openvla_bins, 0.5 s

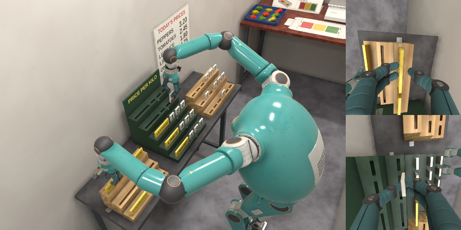R -7 -117 1532, 2 69 72, 84 37 -39, 3, tips 0 -10 145, 12 10 147, -12 10 146. L -265 269 1226, -6 67 74, -84 -43 32, 18, tips 0 18 145, 12 -17 147, -12 -17 146. Base. Camera 1191, -7 -73 -68

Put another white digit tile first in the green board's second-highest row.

91 158 108 125 132 124 0 128 128 128 128 128 128 128 128 128 128 128 128 128 128 128 36 128 128 128 128 128 128 128 128 128 128 128 128
